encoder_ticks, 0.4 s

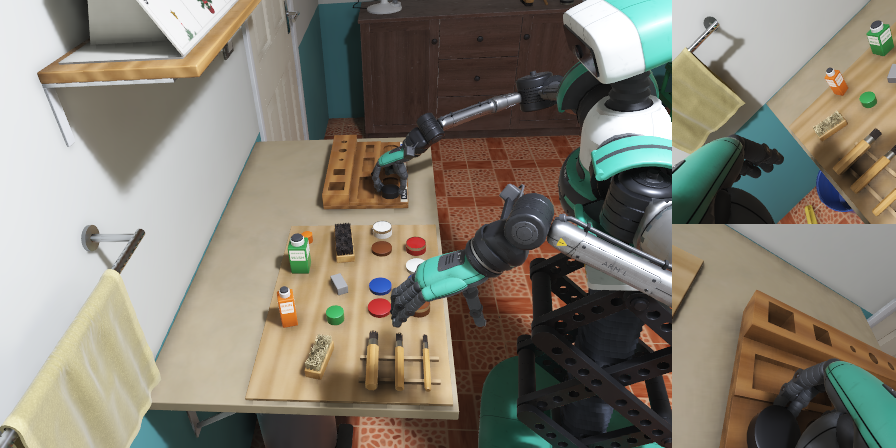R joints 53 63 -59 110 37 -66 63, 539 -272 42, 2 2 -100, 98 -22 2, 46, tips 15 15 124, 24 76 126, 6 76 125, -10 43 56, -22 41 51. L joints 102 122 -72 134 95 -71 14, 331 421 263, 0 0 -100, -100 0 0, 96, tips 15 12 123, 21 -106 124, 4 -106 125, -13 -107 122, -28 -104 102. Torso joints 239. Base. Camera 286 1014 857, 26 -77 -58, -96 -26 -8
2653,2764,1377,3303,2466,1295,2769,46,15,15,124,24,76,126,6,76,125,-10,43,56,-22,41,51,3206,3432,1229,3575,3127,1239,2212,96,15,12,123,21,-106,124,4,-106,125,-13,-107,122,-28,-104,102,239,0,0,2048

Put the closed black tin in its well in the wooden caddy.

2652,2762,1376,3302,2464,1296,2769,53,15,11,124,24,82,126,6,82,125,-10,43,56,-21,41,51,3207,3432,1229,3575,3128,1239,2212,96,15,12,123,21,-106,124,4,-106,125,-13,-107,122,-28,-104,102,239,0,0,2048
